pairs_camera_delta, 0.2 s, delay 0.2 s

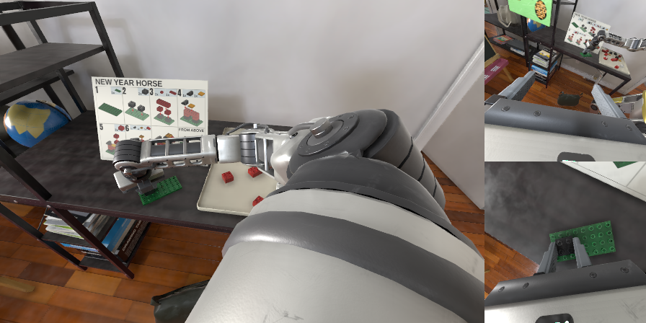R -299 81 630, -23 45 86, 83 -38 41, 30. L -436 388 -55, -9 -39 92, 99 -10 6, 110. Base. Head -62 43. Camera 523, 0 -74 -68

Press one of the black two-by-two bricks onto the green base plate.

R: position x=+1 y=+4 z=+2 grip=-30 | base forward=+0 left=+0 turn_left=+0.0
